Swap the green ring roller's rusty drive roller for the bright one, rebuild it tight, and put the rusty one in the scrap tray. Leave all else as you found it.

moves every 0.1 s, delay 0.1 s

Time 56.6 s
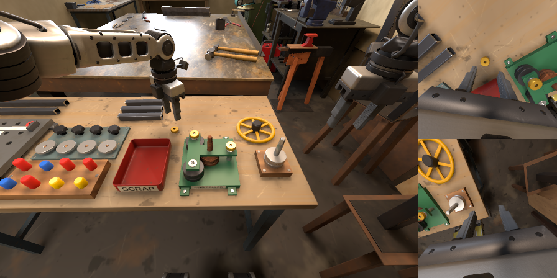C546 R580568327500600500600500491050e620511266 L469589363500600500553500415046e429521305 E500546

L510490488500558500500
L512492487500557500500e497497499
L512495486500557500500e498496499
L513496486500558500500e498498499
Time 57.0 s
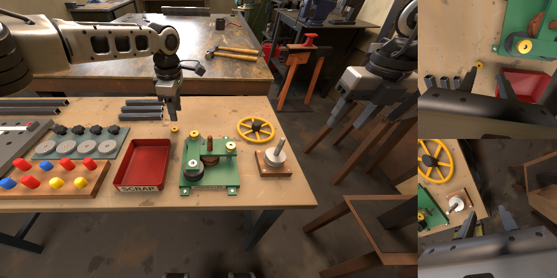C546 R580568327500600500600500491050e620511266 L474585358500600500470500404046e427520304 E500546

L513498486500558500500e498502500
L512499485500557500500e498501500
L512500485500557500500e499500500
L513499486500557500500e500501500
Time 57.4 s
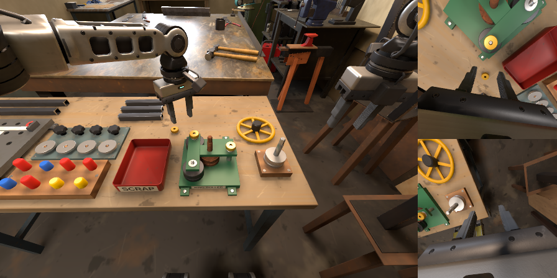C546 R580568327500600500600500491050e620511266 L480584352500600500408500460046e426520304 E500546

L513499485500558500500e501502501
L513499485500557500500e500501500
L513499486500554499500e500501500
L512499487500548500500e502502501
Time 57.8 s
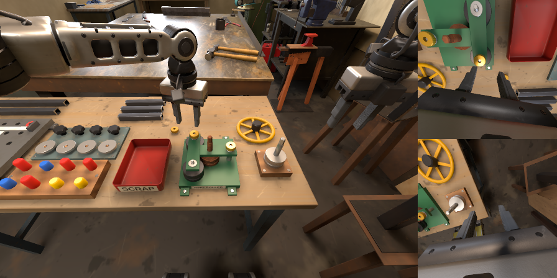C546 R580568327500600500600500491050e620511266 L485584345500600500409500542046e426520304 E500546

L509500489500535500500e502502501
L506500492500522500500e500501500
L503499497500511500500e501500500
hold
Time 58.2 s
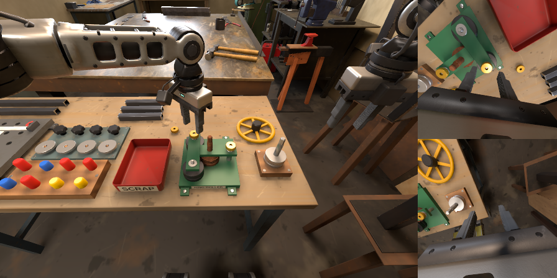C546 R580568327500600500600500491050e620511266 L488583342500600501431499572046e427521304 E500546

L500500500
hold
L500501500
L500507500
L500513500500499500500
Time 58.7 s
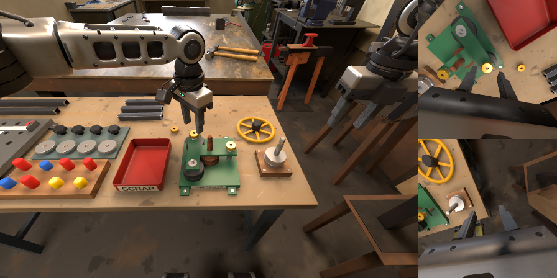C546 R580568327500600500600500491050e620511266 L488584342500600500431499572046e427521304 E500546

L500518499
L500518499500499500500
L500514500
L500508501500499500500
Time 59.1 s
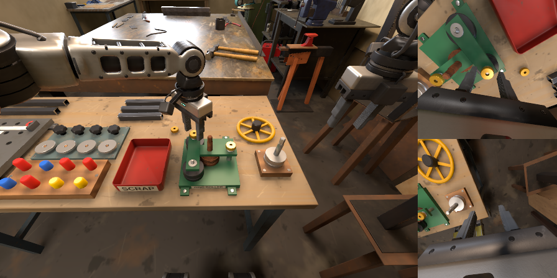C546 R580568327500600500600500491050e620511266 L488591342500600500430500571046e427525305 E500546

L500503500
hold
hold
L500500500500500500470
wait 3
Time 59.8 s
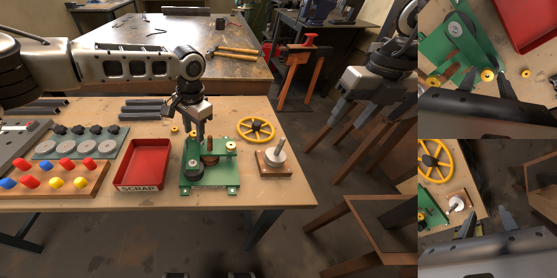C546 R580568327500600500600500491050e620511266 L488592342500600500430500571046e427525305 E500546

hold
hold
hold
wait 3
L500500500500476500500e501497500
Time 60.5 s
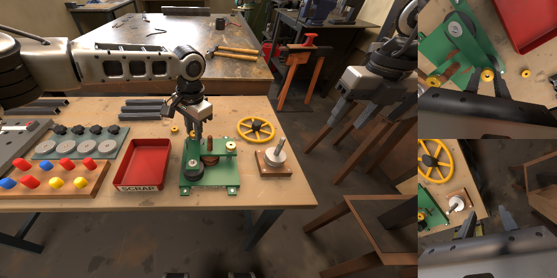C546 R580568327500600500600500491050e620511266 L488592342500600500430500571029e427525305 E500546

L500500500500451500500
L500500500500442500500e502494500
L500500500500441500500
L500500500500441500500
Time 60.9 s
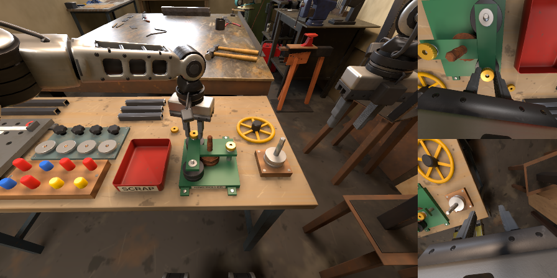C546 R580568327500600500600500491050e620511266 L488592342500600500400500500029e428524305 E500546

L500500500500441500500e502496500
L500500500500441500500
L500500500500441500500e500495499
L500500500500441500500
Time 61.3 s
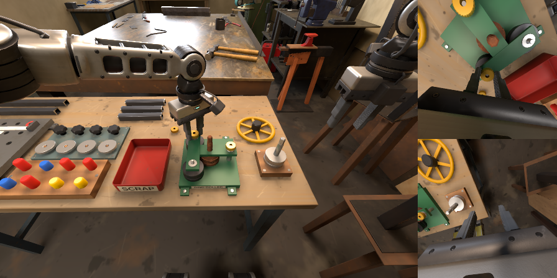C546 R580568327500600500600500491050e620511266 L489592342500600500436500423029e428522305 E500546

L499500500500441500500e501493499
L499500500500441500500
L499500500500441500500
L499500500500441500500e502492499
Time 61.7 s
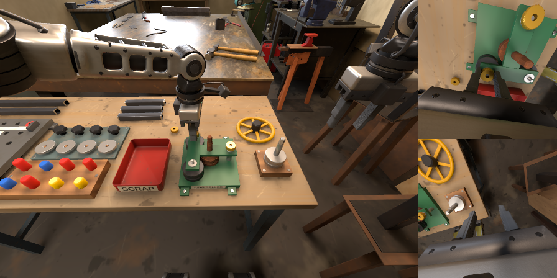C546 R580568327500600500600500491050e620511266 L489592342500600500518500402029e429520304 E500546

L499500500500441500500
L500500499500441500500
L500500499500441500500e502493499
L500500499500441500500
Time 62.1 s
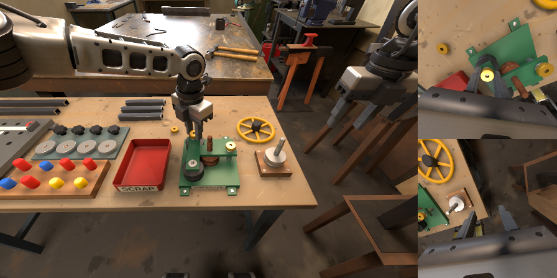C546 R580568327500600500600500491050e620511266 L489592342500600500587500451029e430517304 E500546

L500500499500441500500e504492499
L500500499500441500500
L500500499500441500500e504491498
L500500499500441500500
